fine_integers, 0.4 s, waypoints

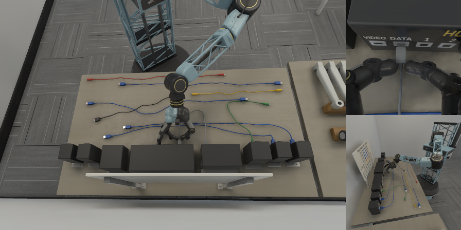R 755 -282 45, 58 -36 -73, -54 -84 -2, 8, tips 0 -20 159, 30 94 176, 0 11 162, -30 95 176. Base. Camera 992 -383 976, -36 14 -92, 53 85 -7
75523,-28230,4475,26416,-7861,10530,837,0,-2039,15909,3034,9414,17630,0,1128,16218,-3034,9496,17615,0,0,0

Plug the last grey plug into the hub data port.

75955,-28438,4565,26269,-7919,10182,0,0,-250,14816,3034,9421,17631,0,-1577,14300,-3034,9482,17625,-2,0,1
